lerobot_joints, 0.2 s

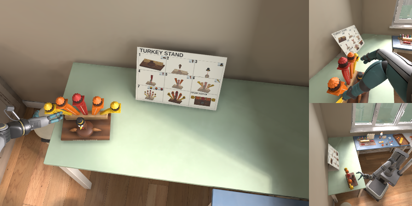R joints 20 21 1 108 104 -50 -3, 484 -295 293, 60 -42 -68, -58 -81 -1, 81, tips 13 -10 103, 18 90 104, 3 90 105. Torso joints 587. Base. Camera -206 -438 1474, 39 -20 -90, -49 -87 -2
{"j1.pos": 19.5, "j2.pos": 20.6, "j3.pos": 0.9, "j4.pos": 108.3, "j5.pos": 103.6, "j6.pos": -50.0, "j7.pos": -3.1, "grip.pos": 100, "thumb_x.pos": 12.7, "thumb_y.pos": -10.4, "thumb_z.pos": 102.9, "index_x.pos": 17.6, "index_y.pos": 89.6, "index_z.pos": 104.0, "middle_x.pos": 3.1, "middle_y.pos": 89.7, "middle_z.pos": 105.0, "t1.pos": 586.9, "forward.pos": 0.0, "left.pos": 0.0, "turn_left.pos": 0.0}

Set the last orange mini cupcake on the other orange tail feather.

{"done": true}
